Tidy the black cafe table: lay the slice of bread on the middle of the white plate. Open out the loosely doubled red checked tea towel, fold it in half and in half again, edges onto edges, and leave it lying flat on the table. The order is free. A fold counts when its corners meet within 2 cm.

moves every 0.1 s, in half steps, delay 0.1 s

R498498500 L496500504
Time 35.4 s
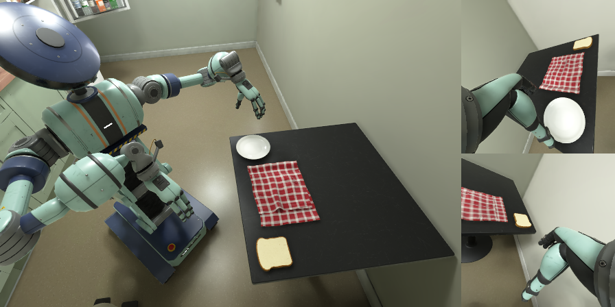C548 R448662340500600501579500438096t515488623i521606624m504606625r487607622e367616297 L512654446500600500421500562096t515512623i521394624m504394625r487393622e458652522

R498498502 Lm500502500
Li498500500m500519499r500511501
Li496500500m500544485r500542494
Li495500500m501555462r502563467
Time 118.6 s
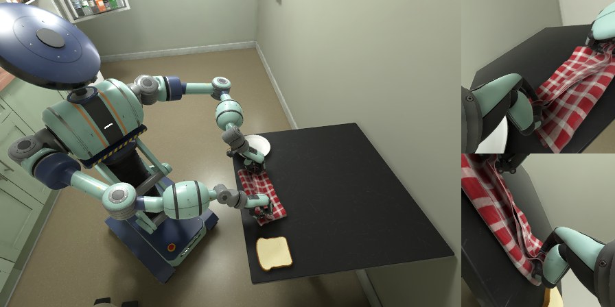C548 R524705347537586465589478541000t518537606i519550608m507545563r490543556e404650338 L519706401499599486401500511000t518463606i520449608m506455563r490457556e476653494

hold
R492494505498500496500 L502496502500498500500
R497492506495498492500 L506496503500496500500
R497494506495498492500 L508494503500496500500
R497494506495498492500 L506494503500496500500
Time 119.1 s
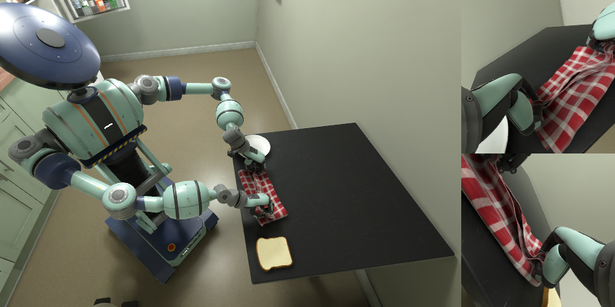C548 R525705347540584464588476541000t518537606i519550608m507545563r490543556e404650338 L519706402499599486400500509000t518463606i520449608m506455563r490457556e476653494

R497494506495496492500 L506494503
R497496506495496492500 L504496504500496498500
R495498507493498493500 L504498504
R495500507493498495500 L502500502e508498479
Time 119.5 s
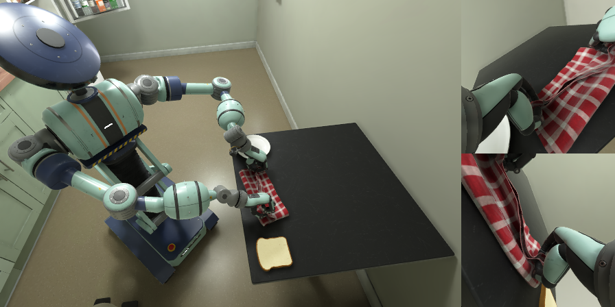C548 R527704347545581462585473544000t518537606i519550608m507545563r490543556e404652338 L521705402499599486400500506000t518463606i520449608m506455563r490457556e477653493

R494502505493496495500 L502500502e506502481
R494502505493496495500 L502500504500498500500e506506479
R493502507493498495500 L502502504
R493502507493498495500 L502500502
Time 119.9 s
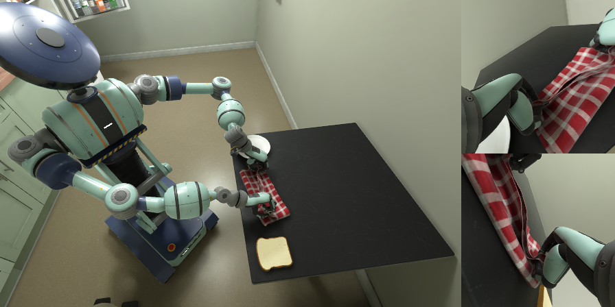C548 R528704348550576459583471547000t518537606i519550608m507545563r490543556e404654339 L522706402500599486400500505000t518463606i520449608m506455563r490457556e477652493

R493502507493496495500 L502500502500498500500
R494502505493496495500 L502500504
R494502505493498493500 L502500504
R494502505493498493500 L502500504500498500500
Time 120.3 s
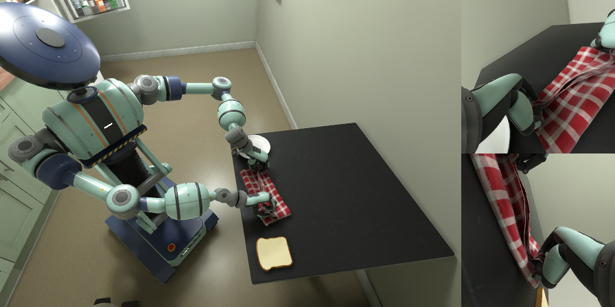C548 R529704348554572456581470550000t518537606i519550608m507545563r490543556e404656340 L523706403500599486400500504000t518463606i520449608m506455563r490457556e477652493

R494504505493498495500 L502500502
R494502505494498497500 L500500502
hold
R492500505500498498500
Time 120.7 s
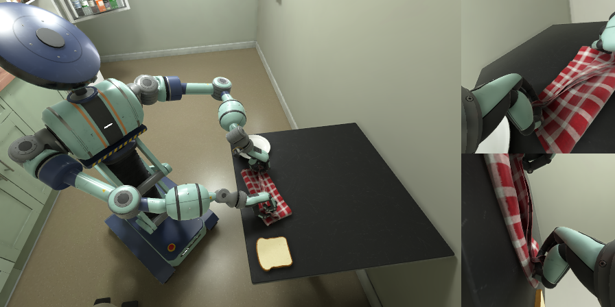C548 R530704348557568454579469553000t518537606i519550608m507545563r490543556e403659342 L524706403500599486400500503000t518463606i520449608m506455563r490457556e477652492

hold
R490500505500500500500
hold
hold
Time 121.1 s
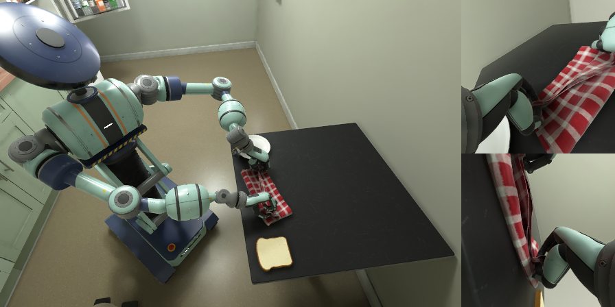C548 R530704348558567454578468553000t518537606i519550608m507545563r490543556e403659342 L524706403500599486400500503000t518463606i520449608m506455563r490457556e477652493

R490500503
R490498503 L500498500
R492490503 L504494502500498500500
R496482504 L508492503500496500500
R498478504 L512496503498496500500
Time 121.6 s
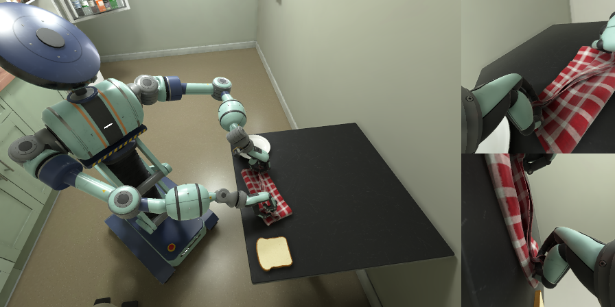C548 R530704348558567454578468553000t518537606i519550608m507545563r490543556e403659341 L524706403500599486400500503000t518463606i520449608m506455563r490457556e477652492

R501480506 L512502503498496500500
L506502503500496500500
R492496505 L500500502
hold
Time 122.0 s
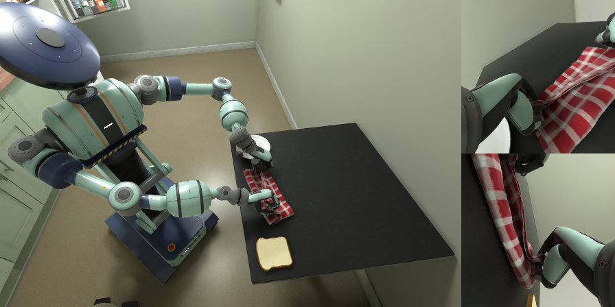C548 R532700349558567454578468553000t518537606i519550608m507545563r490543556e405656343 L527706403500599486400500500000t518463606i520449608m506455563r490457556e477653492

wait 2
Ri502490493 Li501510494
Rt501505497i501497496m500500502r500499502 Lt500494497i500503497m500500502r500501502
Rt500495499i499510499m500500504r500497506 Lt500505500i498490500m500501507r500501505
Rt499489501i497519500m500500508r500498506 Lt499511500i497482500m500500508r500502509
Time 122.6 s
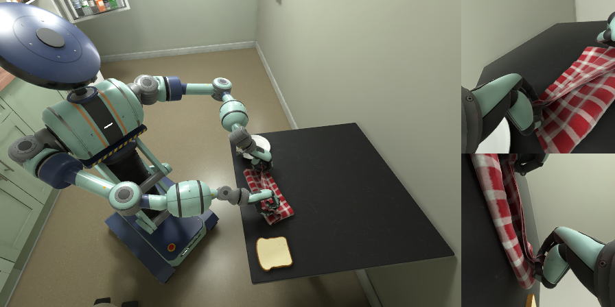C548 R532700348558567454578468553000t518537606i520550608m507545563r490543556e405655343 L527706403500599486400500499000t518463606i520449608m506455563r490457556e477653491

Rt499487502i497519501m500499506r500498507 Lt499513501i497482500m500501508r500502508
Ri498511500m499500506r500499506 Lt500509502m500500505r500501505
Rt500496500i500503500m500499504 Lt500504500i500496500
Lr500500501
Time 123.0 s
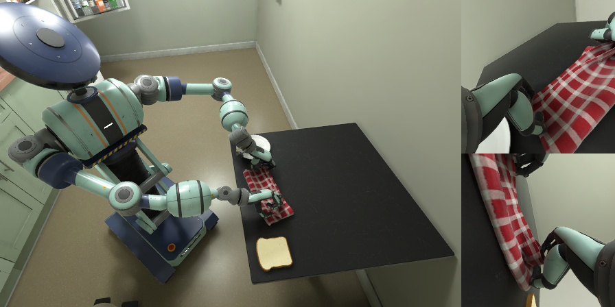C548 R532700348558567454579468553017t517525607i517570608m506544571r490540565e405655343 L527706403500599486400500499017t517475607i517430607m506457573r490460565e477653491

hold
Rm500500501
Li500501500
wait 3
R488496505e512488517 L498494502500502500500
